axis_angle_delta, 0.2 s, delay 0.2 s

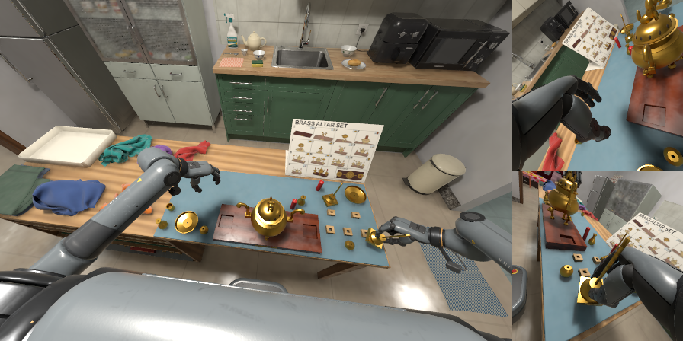R 370 -450 97, -3 30 -95, 66 72 20, 6, tips 16 29 123, 25 58 124, 6 45 64, -14 43 56. L 455 232 215, 0 1 -100, -70 71 1, 52, tips 17 -12 123, 27 -81 125, 6 -81 125, -13 -40 66. Base. Camera 124 7 772, 60 7 -80, 11 -99 0

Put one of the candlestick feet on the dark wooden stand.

right position: 0.4 8.3 1.9; rotation: -0.34 0.47 0.82 8.5; gripper: 0.0; thumb: 0.7 2.6 -0.9; index: -0.2 -2.4 -1.2; middle: 0.0 0.0 0.0; ring: 0.0 0.0 0.0
left position: 0.0 0.1 0.0; rotation: -0.99 -0.15 -0.02 0.1; gripper: 5.2; thumb: 0.0 0.0 0.0; index: 0.0 0.0 0.0; middle: 0.0 0.0 0.0; ring: 0.0 0.0 -0.1
base: 0.0 0.0 0.0
